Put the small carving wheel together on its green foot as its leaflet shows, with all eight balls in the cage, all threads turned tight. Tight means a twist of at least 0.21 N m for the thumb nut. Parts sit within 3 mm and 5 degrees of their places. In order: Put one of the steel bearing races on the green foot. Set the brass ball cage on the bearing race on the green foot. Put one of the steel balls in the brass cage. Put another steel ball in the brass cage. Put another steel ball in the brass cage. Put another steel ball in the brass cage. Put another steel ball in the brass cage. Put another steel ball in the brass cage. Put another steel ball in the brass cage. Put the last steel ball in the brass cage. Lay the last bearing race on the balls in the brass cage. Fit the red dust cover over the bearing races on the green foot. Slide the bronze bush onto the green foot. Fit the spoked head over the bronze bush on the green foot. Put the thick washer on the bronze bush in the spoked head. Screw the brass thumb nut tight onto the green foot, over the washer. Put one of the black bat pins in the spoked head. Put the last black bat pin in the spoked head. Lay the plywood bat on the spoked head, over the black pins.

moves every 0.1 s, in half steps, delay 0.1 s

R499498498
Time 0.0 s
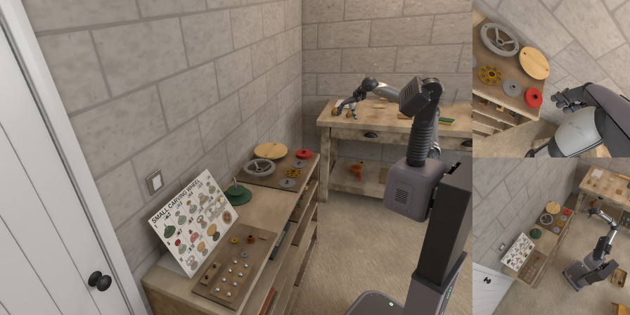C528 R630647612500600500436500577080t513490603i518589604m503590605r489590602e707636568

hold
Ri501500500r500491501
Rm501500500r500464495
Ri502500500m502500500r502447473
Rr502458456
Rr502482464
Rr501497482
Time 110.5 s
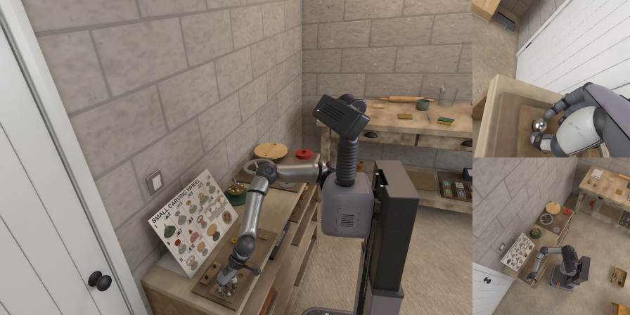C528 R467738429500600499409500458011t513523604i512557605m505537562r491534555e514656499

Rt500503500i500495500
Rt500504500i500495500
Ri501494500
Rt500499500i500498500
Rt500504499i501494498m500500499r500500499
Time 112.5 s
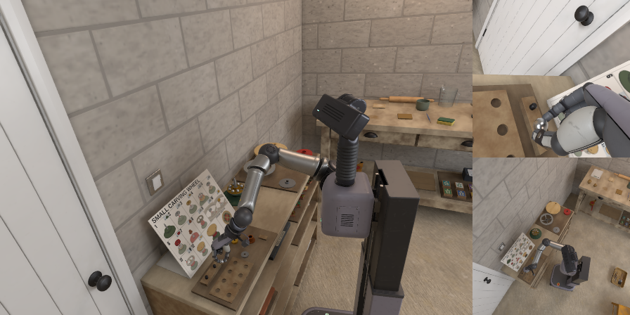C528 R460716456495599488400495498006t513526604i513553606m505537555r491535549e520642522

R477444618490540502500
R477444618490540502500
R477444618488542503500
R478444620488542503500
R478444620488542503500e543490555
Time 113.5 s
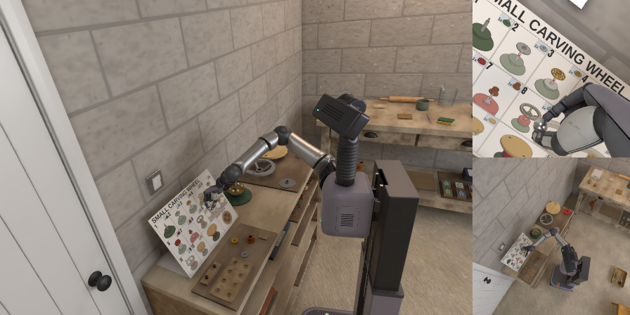C528 R448692509480595478419497558006t513526604i513553606m505537555r491535549e538636547

R486496576490538502500
R492522545492530501500
R496528520496520502500
hold
hold
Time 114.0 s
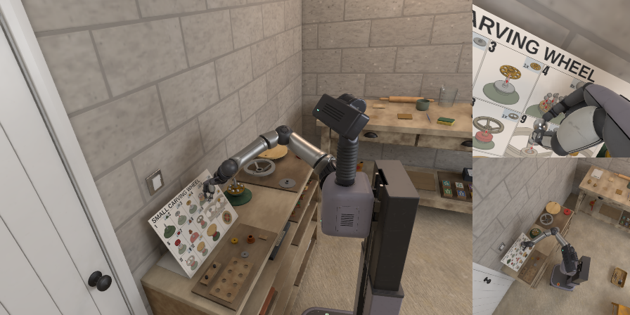C528 R445694521475594477433500574006t513526604i513553606m505537555r491535549e538637548

hold
R503498497
hold
B499496496
B497485484
B494470467
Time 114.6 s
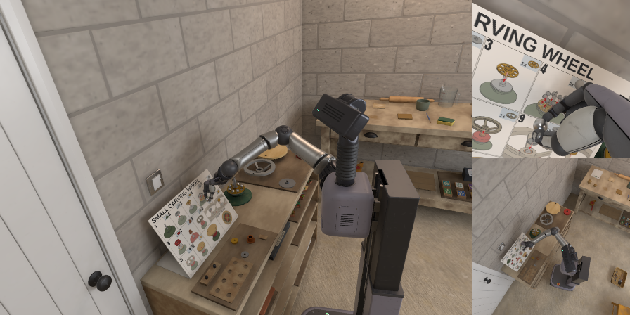C528 R446694522474594478434500575006t513526604i513553606m505537555r491535549e539637549

R507498510498500501500 B491456453
B488448444
R507498506 B487447442
B489452447
B492462458
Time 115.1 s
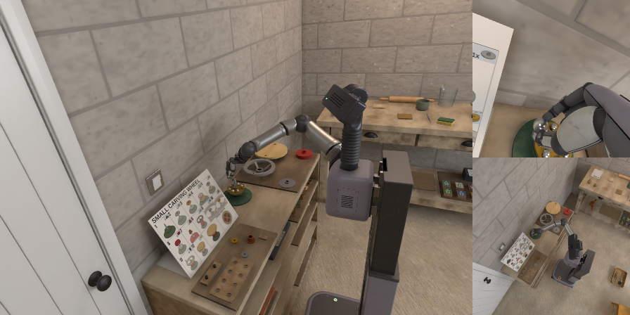C528 R473694572470594482449500586006t513526604i513553606m505537555r491535549e565637577

B495476473
hold
hold
hold
hold
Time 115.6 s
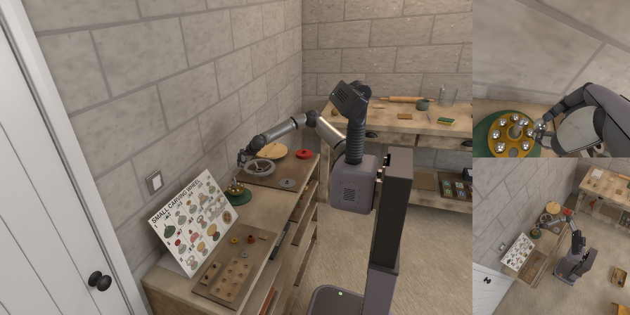C528 R483694586469594484454500589006t513526604i513553606m505537555r491535549e580637589

hold
hold
hold
hold
R500518496
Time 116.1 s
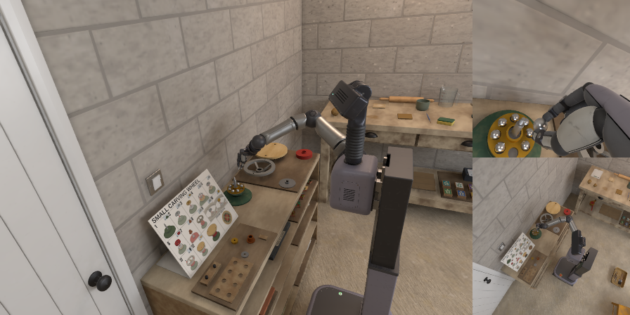C528 R483694586469594484455500589006t513526604i513553606m505537555r491535549e580637589

R501540497
R498572496
R496592495
R498604495500498500500e473546503
R498602495e473550503
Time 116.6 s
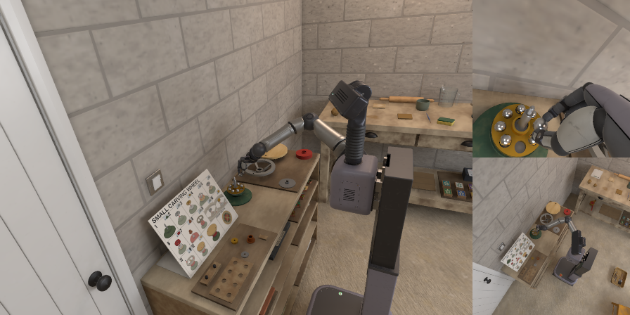C528 R483710586469594484454500589006t513526604i513553606m505537555r491535549e576643589

R500586496
R500564496
R500536496
hold
hold
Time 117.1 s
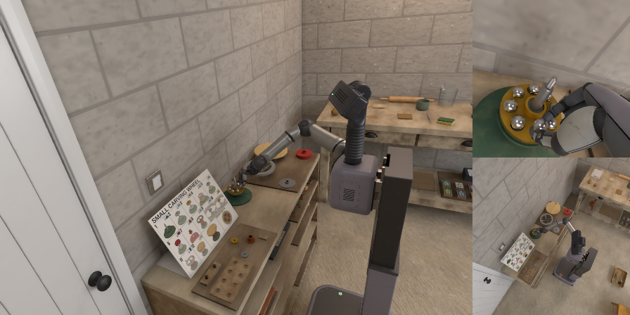C528 R482723586470594484454500589006t513526604i513553606m505537555r491535549e573649590

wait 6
R501502497
R502508499
R503516501
R500518500
R500514500
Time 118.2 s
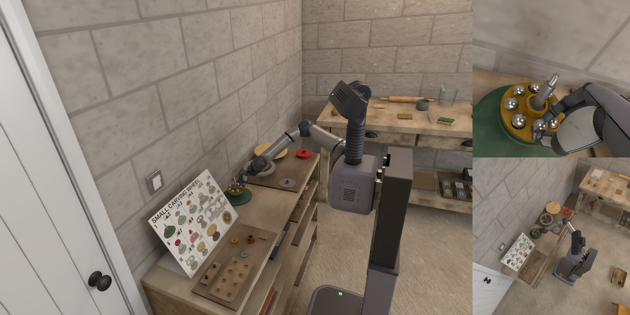C528 R483725586469594484454500589006t513526604i513553606m505537555r491535549e572650590

hold
R501500497
Rt502507498i501494498
hold
Rt501505499i501495499
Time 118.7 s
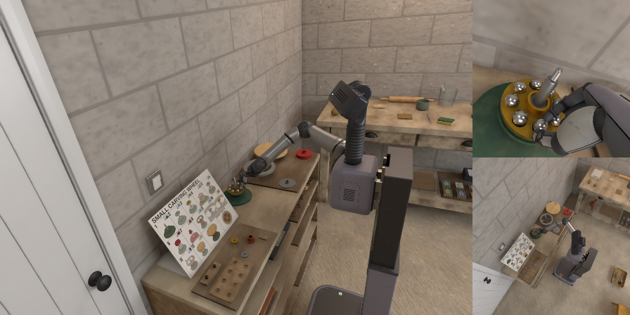C528 R483727586469594484454500589006t513526604i513553606m505537555r491535549e572651590

Rt499502500i500498500
R501494497t499499500i500501500
R506484499t499498500i499502500
R513472500t500497500i500503500
R519462502t500496500i500505500m500500501r500500501
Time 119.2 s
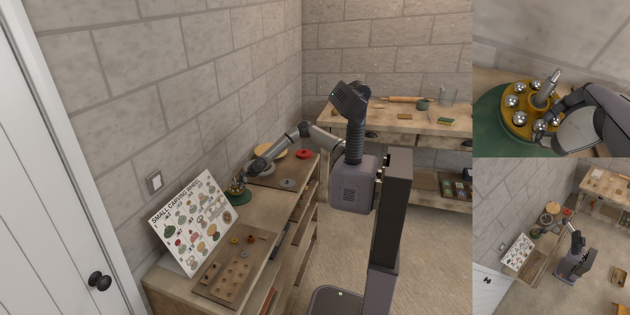C528 R483726586469594484454500589008t513525604i513554606m505537555r491535549e572650590

R521458503m500500504r500499503
R516470501r500499504
R509484500t500499500m500500504r500499504
Rt500499500m500499503r500500503
Ri500499500m500500503r500500502
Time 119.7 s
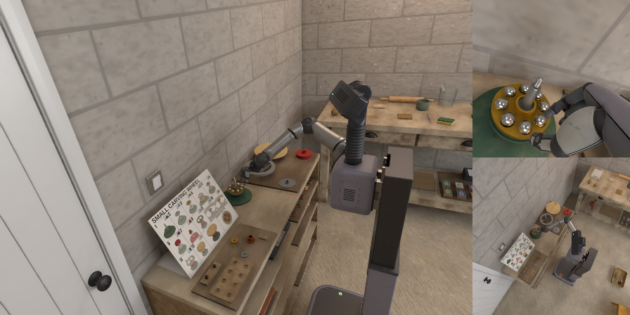C528 R486719587469594484454500589014t513521604i513559606m505537560r491534553e577646591

hold
Rr500500501
Rt500496501i500504501m500500504
Rt500487502i500514501m499503518
Rt500477501i503523500m498521536
Rt500475498i505522498m497541537
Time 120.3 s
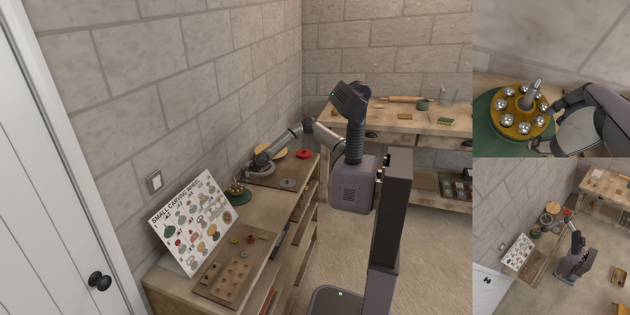C528 R486719587469594484454500589027t513512606i513568607m505537575r491534555e577646591

Rt500481497i505516497m501549523
Ri505508498m502531506
Ri503504499m502516500
hold
hold
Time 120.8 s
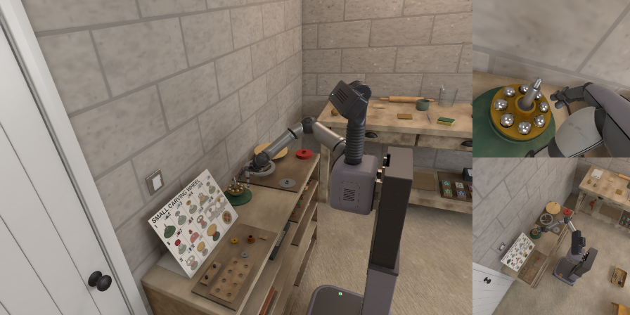C528 R486719587469594484454500589080t512490603i520589604m505588605r491534555e577646591

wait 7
R505478498503504497500t500506501i500496501m500498500
R516462501503508492500t500515501i500487501m500490500
R546464510503514488500t500515501i500486501m500489500e530478508
R579482519504518485500t500512500i500489500m500489500
R605502529504520485500t500505500i500496500m500488500
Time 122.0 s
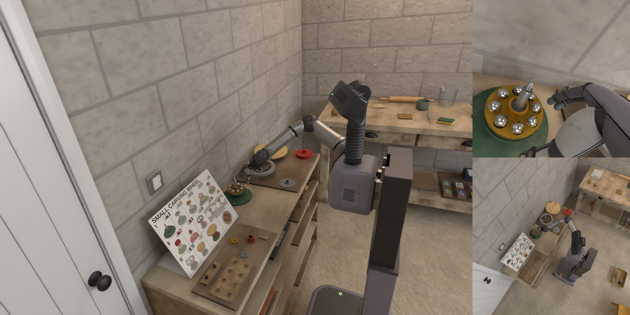C528 R491714588473596487459501591061t513504605i520576606m505579606r491534555e581643592

R616516533504520485500t500505500i500496500m500495500
R621524533503520483500i500496500m500495500
R621526533503520483500i500496500m500497500
R622528532503520483500t500506500i500499500m500496499
R622528532503520483500t500501500i500499500m500498500e582518522
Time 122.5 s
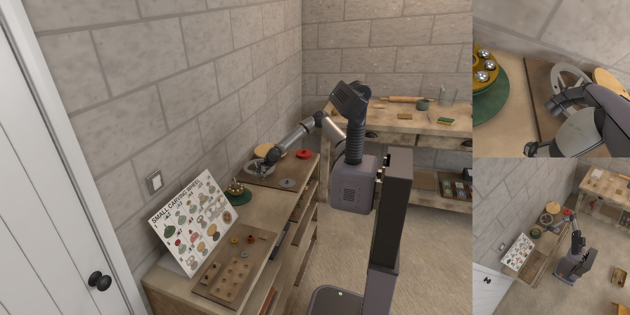C528 R514718596482598493472502596048t513509605i520570606m505570606r491534555e594642597

R622528532505520482500e583526519
R619530534505520482500t500498500
R608540530505522482500
R590552525504520485500
R559558515503516488500
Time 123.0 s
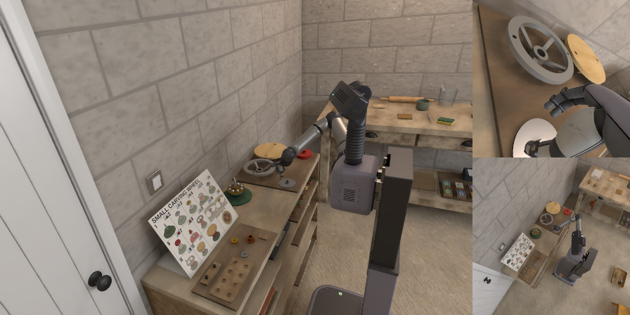C528 R543726605494600498489501599045t513511605i520569606m505568606r491534555e613648602

R529556506502512490500
R510538502
hold
hold
hold
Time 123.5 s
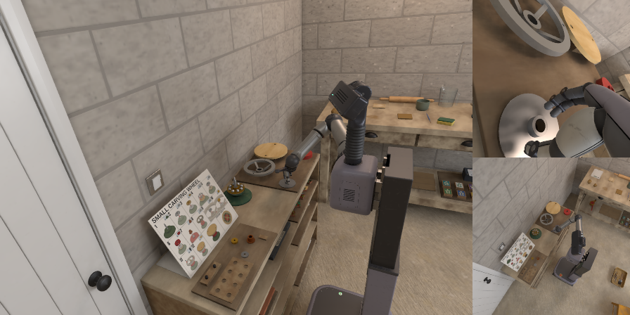C528 R549735607500600500496500600045t513510605i520569606m505568606r491534555e611650602

R502508499t500504500i500496500m500495500
R501518502t500505500i500495500
R501516502i500495500m500494500
Rt500504500i500494500m500494500
Rt500504500i500494500m500494500
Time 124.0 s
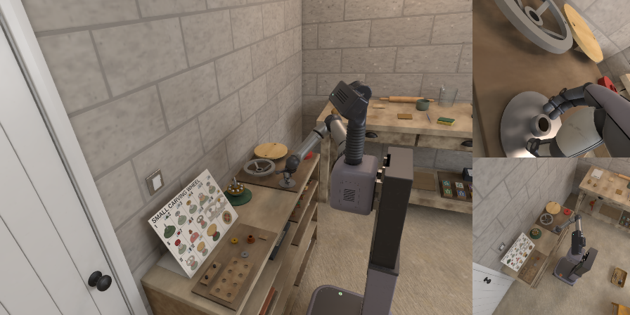C528 R549738607500600500496500600035t513515605i520564606m505562606r491534555e610651602

Rt500504500i500494500m500494500
Rt500504500i500494500m500494500
Rt500505500i500494500m500494500
Rt500505500i500494500m500499500
Rt500505500i500498500
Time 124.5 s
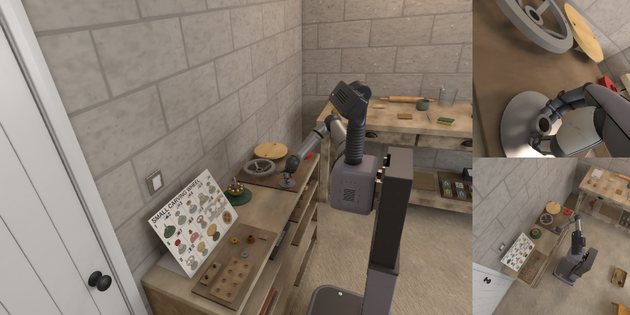C528 R549738607500600500496500600022t513520605i520556606m505555606r491534555e610651602

Rt500506499i499496499m500495498
Rt501516495i499491497m500490496r500500498
Rt502520493i498489496m500488495
Rr500500498
Rt502521493i498488496m500488495r500500498
R499496498m499487495r500500498
R499482498t502522492m499487495r500500498
R496466495500498500500t502523492i498488496r500500498
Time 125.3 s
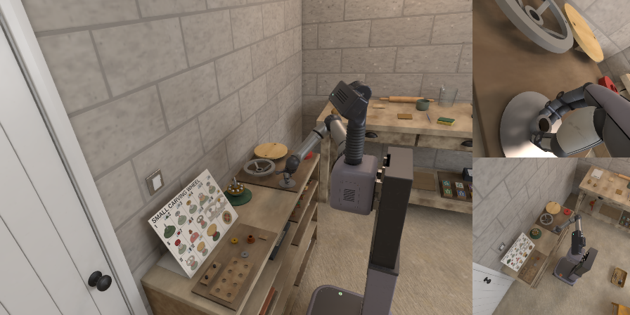C528 R549738607500600500496500600017t513523605i520553605m505552605r491534552e610651602

R479442492502494499500t502525491i498487496r500500498
R459428488502492499500t502526490i498486495m500487494r500500498
R428426482500490500500t502528488i497485494m500486493r500501498e457466489
R404434478500490500500r500501498e428462482
R389444474500490500500t503527489e410466477
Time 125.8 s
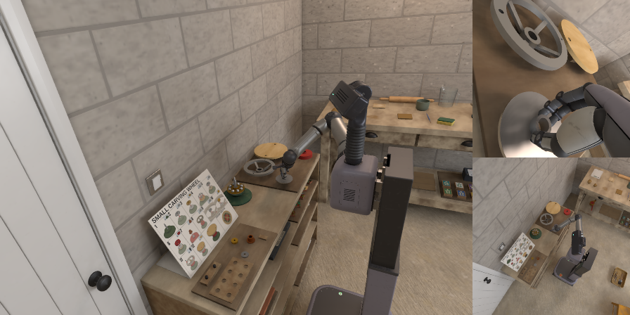C528 R543727606500600500492500600016t513523604i521553606m504552606r491534549e608646601

R384446472500490500500r500501499e408470472
R384446472500490500500
R386446471501490502500
R386446471501490502500
R386446471501490502500
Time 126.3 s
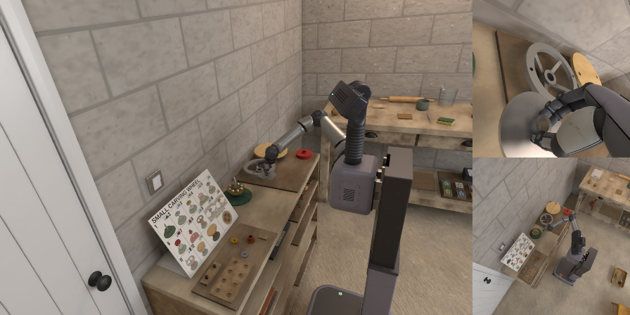C528 R518715600501600500484500599016t513523604i520553606m504552606r491536547e588639594

R386446471501490502500e423500456
R388446472501490502500
R388446472501490502500
R388448472501488502500
R393464472501488502500
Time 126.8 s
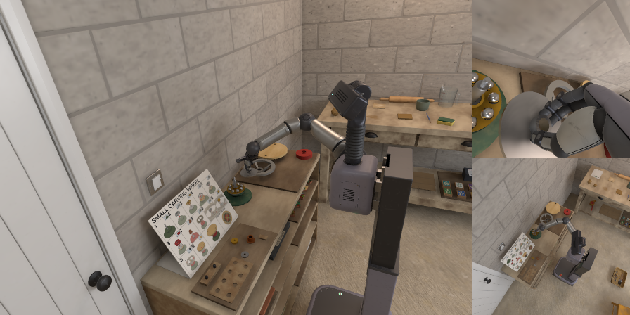C528 R490703593500600500476500597016t513523604i520553606m504552606r491536547e567639580

R402484474501488502500
R434510481
R467530491501494502500
R492526497
R500514500
